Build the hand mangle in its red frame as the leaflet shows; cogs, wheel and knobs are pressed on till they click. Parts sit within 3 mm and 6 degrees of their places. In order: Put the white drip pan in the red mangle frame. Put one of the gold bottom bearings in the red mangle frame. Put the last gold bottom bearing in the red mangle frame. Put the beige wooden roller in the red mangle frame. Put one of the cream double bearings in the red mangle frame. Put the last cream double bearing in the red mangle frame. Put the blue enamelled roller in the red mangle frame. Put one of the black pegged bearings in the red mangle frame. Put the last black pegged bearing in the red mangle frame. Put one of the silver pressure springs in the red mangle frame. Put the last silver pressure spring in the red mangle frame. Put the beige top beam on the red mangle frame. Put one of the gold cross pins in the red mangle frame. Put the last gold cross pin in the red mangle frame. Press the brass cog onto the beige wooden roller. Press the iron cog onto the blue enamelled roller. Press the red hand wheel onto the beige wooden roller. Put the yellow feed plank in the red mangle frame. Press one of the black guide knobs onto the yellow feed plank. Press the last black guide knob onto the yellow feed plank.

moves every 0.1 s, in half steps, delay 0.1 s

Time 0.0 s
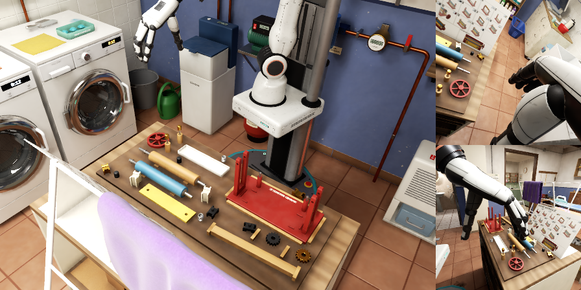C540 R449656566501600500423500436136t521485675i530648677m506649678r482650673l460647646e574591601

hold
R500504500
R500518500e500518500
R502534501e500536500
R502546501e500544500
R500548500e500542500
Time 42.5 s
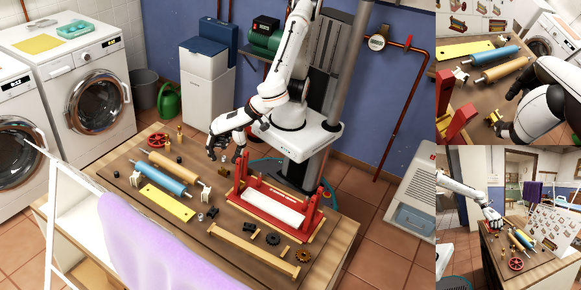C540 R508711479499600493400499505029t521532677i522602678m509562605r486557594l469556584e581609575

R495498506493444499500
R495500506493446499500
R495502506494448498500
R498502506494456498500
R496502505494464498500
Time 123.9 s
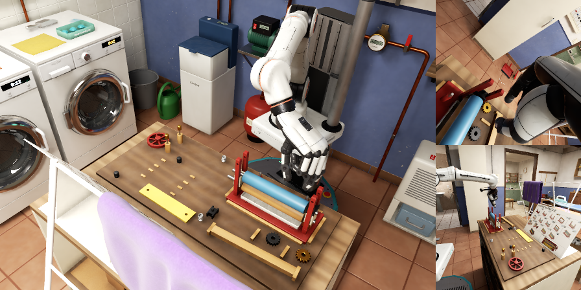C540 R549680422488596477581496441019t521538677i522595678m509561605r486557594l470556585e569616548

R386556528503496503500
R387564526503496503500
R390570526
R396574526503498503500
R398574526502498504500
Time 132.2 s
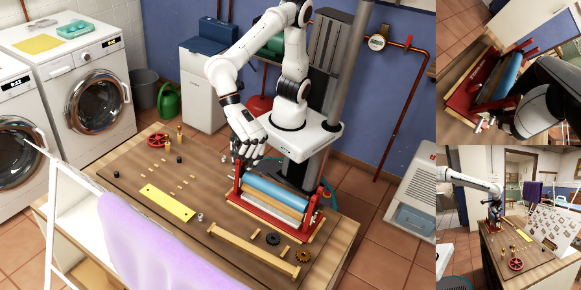C540 R521696456483597481579501438013t521543676i522591678m510563590r486561580l469559572e568612562

Rm499498509r500497508l501498505
Rt500497500m499500505r500499505l502497505
Rm500500503r500500503l501499506
Rm500500503r500500503
Rm500500503r500500503l500501504
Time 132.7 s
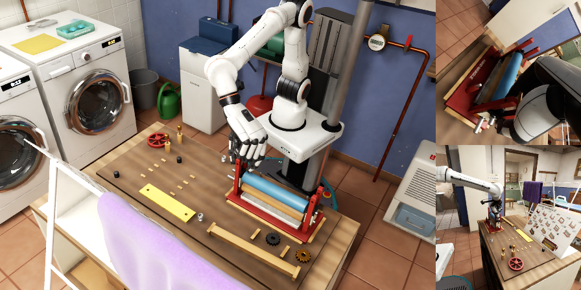C540 R521696456483597481579501438020t521537676i521597678m509561599r486557588l470555582e568612562

R502496501m500500503r500500503l500500502
R502492501m500500503r500500503
R500472503m500500503r500500503
R499450504m500500503
R498436506503502497500m500501503
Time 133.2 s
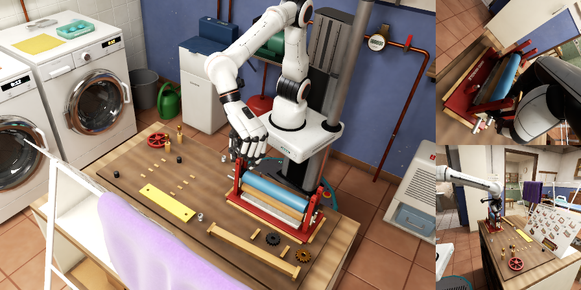C540 R521690456483597480579501438020t521537676i521597678m509560603r486557593l470555584e569612563

R494436513507504495500
R484438531516506488500
R474446549527508478500m499501501
R463478561533512471500
R458516570537514466500
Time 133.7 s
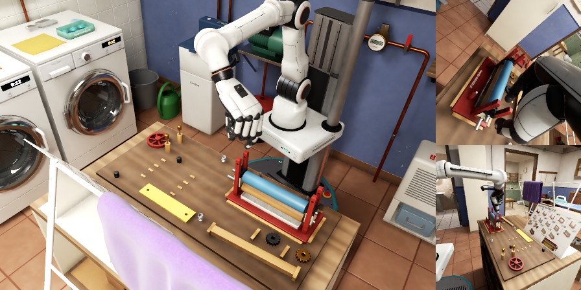C540 R516677466497600497575501433021t521537676i521597678m509561605r486557593l470555584e563614559

R458554570539514465500
R459582568537514466500
R462600565533512468500
R466604563530512468500
R469600560528510471500
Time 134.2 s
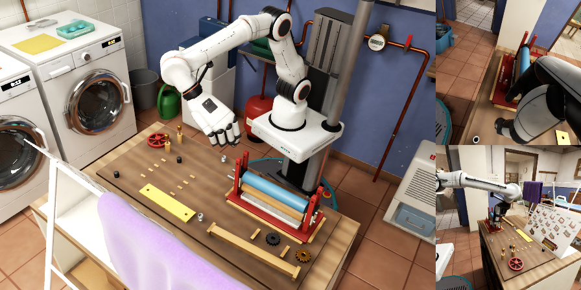C540 R508697485529593525566500425021t521537676i521597678m509562605r486557593l470555584e546622552

R470592556526510473500
R476570546520508477500
R483548535514506483500
R493524520508502491500
R499508507
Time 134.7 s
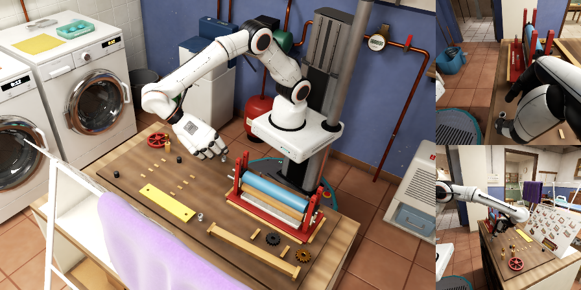C540 R503713496548580536561500421021t521537676i521597678m509562605r486557593l470555584e533632548

R502498501502500501500
hold
Ri501500500
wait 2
R502500501
R503500500i499499500
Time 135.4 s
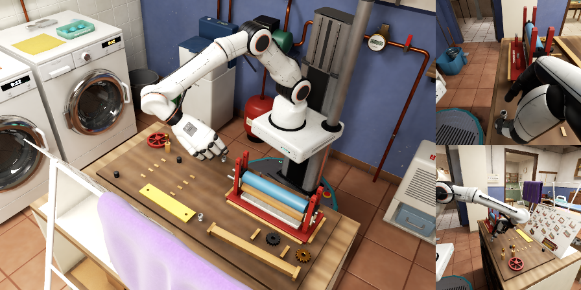C540 R503713496547580537561501421021t521537676i523597678m509562605r486557593l470555584e533632548

hold
hold
hold
R509510502t500501500i500499500
R516522500t500505499i500495499m500500498r500500499l501500499
R520526499499500502500t500501500i500499500m501500500r499500500l501500500
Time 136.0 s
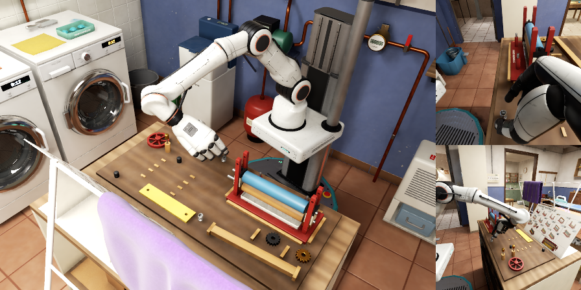C540 R505715496547580537561501421020t521537676i522596678m509562605r486557593l470555584e533632548

R520524499t500504499i500496499m500500499r499500499l500500499
R513522501t500499500i499500500m500500501r500500501l500500501
R504524501t500501500i500498500l500501500
R500524503t500504499i500495499m500500497r500501497l501501498
R500520503t501509498i501490497m500500495r500500496l501501496
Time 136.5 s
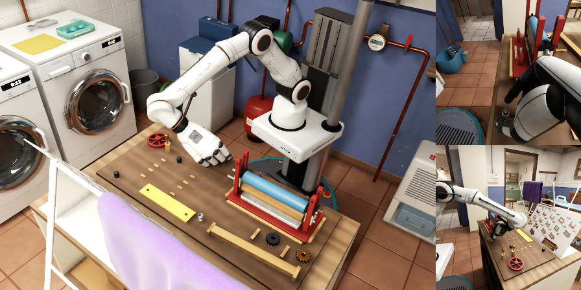C540 R508722496547580537561501421016t521540676i522593678m509561605r486557593l470556584e533632547

R502510501t500498501i499502501m500500502r500500501l500499501
Ri499506502m500500503l500500502
Rm500500503l500500502
Rm500501501l500500501
Rt500503500i500496500
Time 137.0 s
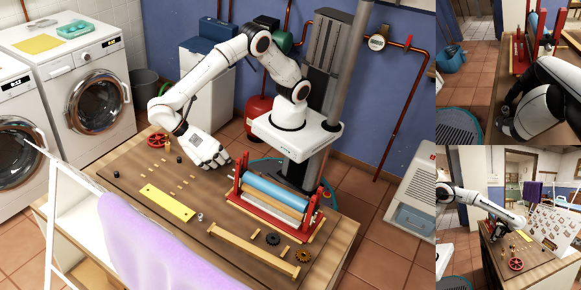C540 R508725496547580536561500420017t521540677i522594678m509561605r486557593l469556584e533632547

Rt500506500i500494500
Rt500505500i500494500l501500500
Rt500504500i501494500
Rt500504500i501495500
Rt500504500
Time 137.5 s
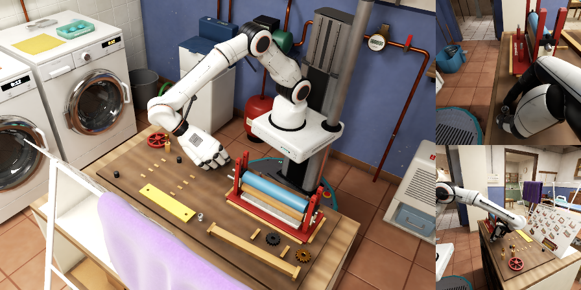C540 R508725496547581536561500420006t522547677i523585679m509562605r486557593l470556584e533632547

Rt500502499i500496499
Rt500505499i500493498m500500497r500500498l500500498
Rt500505498i501492497m500499495r500500496l501500496
Rt500506498i501494498m500500495r500500496
Rt501507498i501494498m500500495r500500496l501501496
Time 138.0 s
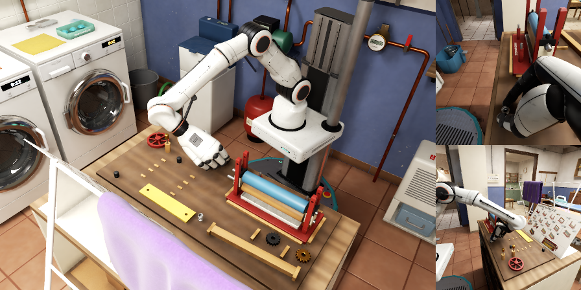C540 R508725496547581536561500420003t521548676i523582678m509562601r486557590l470556581e533632547

Rt501508498m500500496r500500496l501501496
Rm500500496r500501496
R500496500i501493498m500500496r500501496l500501497
R501474498m500500496r499501496l500501497
R504446493m500500496r499501496l500501497
